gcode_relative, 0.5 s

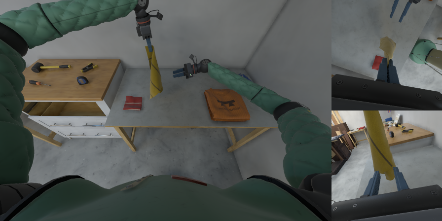R 822 -65 1074, 1 95 -31, 100 -1 0, 34. L 810 88 1252, 2 -13 -99, -99 -16 0, 2. Base. Head 0 53. Camera 142 0 1552, 60 0 -80, 0 -100 0

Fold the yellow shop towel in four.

T1 G91 G1 X-12.8 Y-101.0 Z-4.1
T2 G91 G1 X-0.3 Y-0.9 Z0.3 A0.0 B0.0 C0.0 S0.0
